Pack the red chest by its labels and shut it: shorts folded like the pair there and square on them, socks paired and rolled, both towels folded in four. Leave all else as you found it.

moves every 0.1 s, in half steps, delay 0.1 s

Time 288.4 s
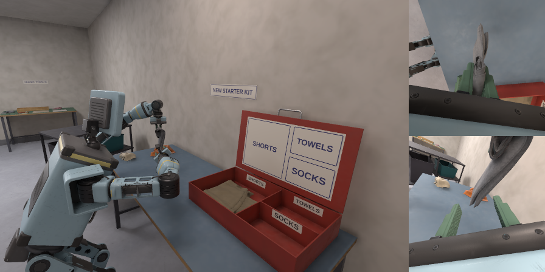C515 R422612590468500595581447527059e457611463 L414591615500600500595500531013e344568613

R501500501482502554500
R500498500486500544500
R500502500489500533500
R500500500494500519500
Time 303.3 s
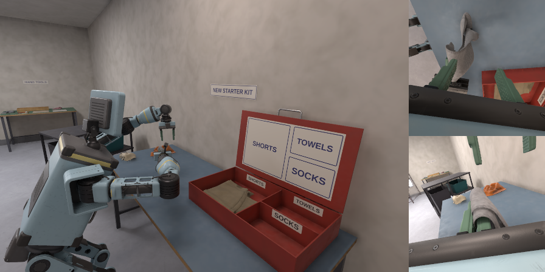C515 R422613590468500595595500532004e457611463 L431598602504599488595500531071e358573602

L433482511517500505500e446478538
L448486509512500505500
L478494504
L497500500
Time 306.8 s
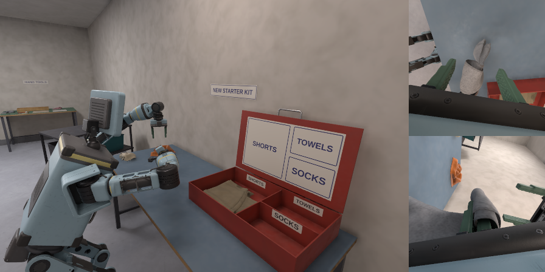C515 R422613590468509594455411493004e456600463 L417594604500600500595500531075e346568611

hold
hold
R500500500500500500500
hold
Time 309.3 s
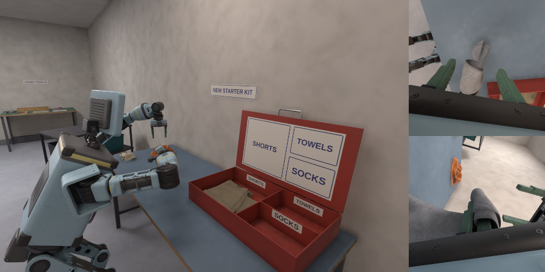C515 R422613590468509594452413493004e456599464 L417594604500600500595500531075e346568611

R485502505514488420500
R486502503517482402500
R493504502517480390500
R500502500518478386500
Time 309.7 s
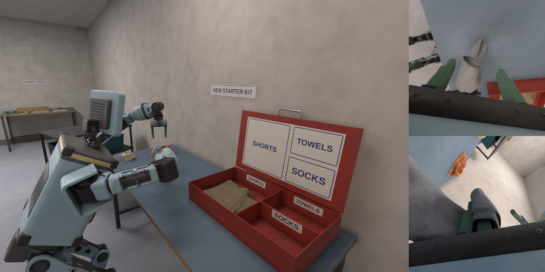C515 R419613591468518593414454479004e454590466 L417594604500600500595500531075e346568611

R504502498517476385500
R511500497514476390500
R517498494512478405500
R517496494510482422500
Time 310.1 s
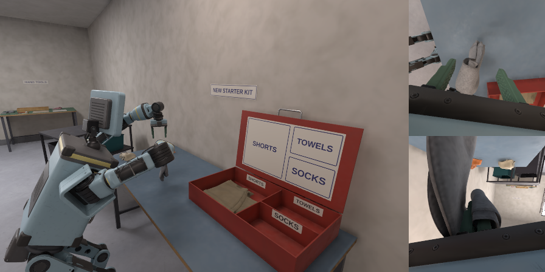C515 R419613591473532591415537462004e447573468 L417594604500600500595500531075e346568611

R513496495505486445500
R508498497502492469500
R504500498501498487500
R500500500
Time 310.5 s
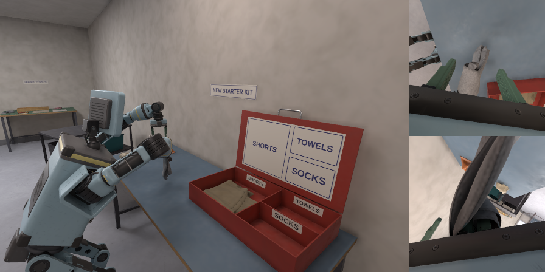C515 R422613590479538590444571457004e443566468 L417594604500600500595500531075e346568611

hold
hold
hold
hold
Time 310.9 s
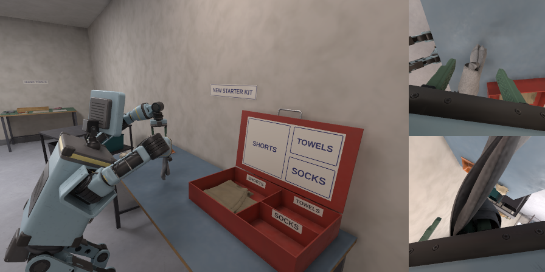C515 R422613590480538590445572458004e443566468 L417594604500600500595500531075e346568611

hold
hold
hold
hold
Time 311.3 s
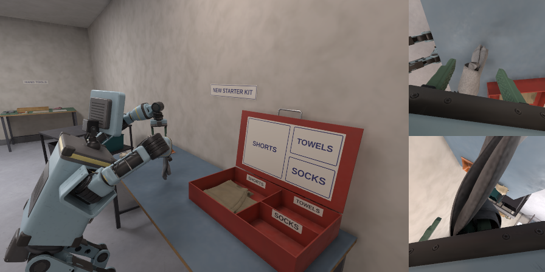C515 R422613590480538590445572458004e443566468 L417594604500600500595500531075e346568611

hold
hold
hold
hold
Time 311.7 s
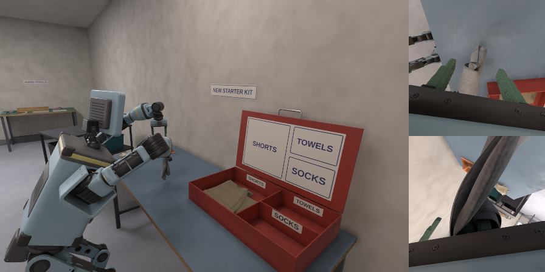C515 R422613590480538590445572458004e443566468 L417594604500600500595500531075e346568611

hold
R500500500500496494500
R500502500498490487500
R499502499495486479500
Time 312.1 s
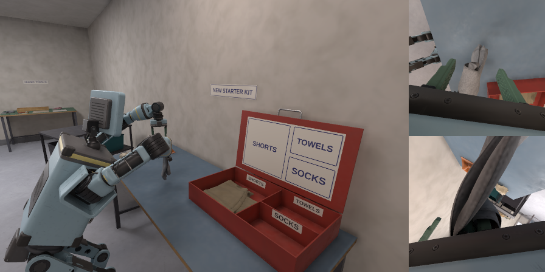C515 R422613590479538590446572457004e442565468 L417594604500600500595500531075e346568611

R499504499494478465500
R499504499493466442500
R500506497496458425500
R503504497501458419500
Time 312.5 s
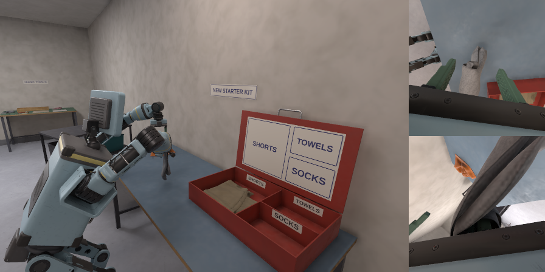C515 R422613590476545586469580449004e435557472 L417594604500600500595500531075e346568611

R504504498510458419500
R504500498517458417500
R501498501521458421500
R500498503526460431500
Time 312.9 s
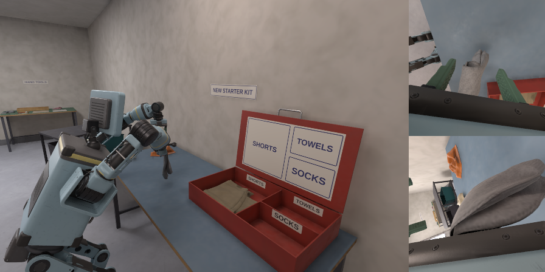C515 R422614589482555581545578457004e429552474 L417594604500600500595500531075e346568611

R500498503527464441500
R500496503529468451500
R499494501525472461500
R497496500520478472500
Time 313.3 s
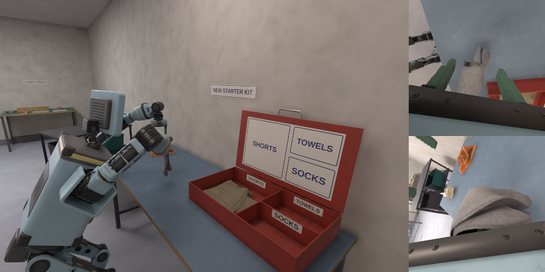C515 R422613590484545588584553489004e436558471 L417594604500600500595500531075e346568611

R499496501515484481500
R500500500509490490500
R500500500504496496500
hold
